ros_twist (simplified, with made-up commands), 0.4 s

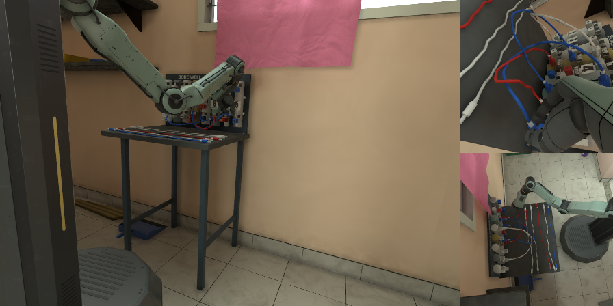R 676 -341 839, 41 -31 -86, 50 86 -7, 0, tips 20 42 148, 22 69 150, 8 54 76, -13 51 67. Base. Camera -565 -648 887, 95 23 -20, 24 -97 5

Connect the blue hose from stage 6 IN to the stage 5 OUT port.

twist: {linear: {x: 0.058, y: 0.032, z: -0.072}, angular: {x: 0.02, y: -0.38, z: 0.74}}
gripper: {position: 0.000}
thumb: {thumb_x: 0.000, thumb_y: 0.000, thumb_z: 0.000}
index: {index_x: 0.000, index_y: 0.000, index_z: 0.000}
middle: {middle_x: 0.000, middle_y: 0.000, middle_z: 0.000}
ring: {ring_x: 0.000, ring_y: 0.000, ring_z: 0.000}
cmd_vel: {linear: {x: 0.000, y: 0.000}, angular: {z: 0.000}}
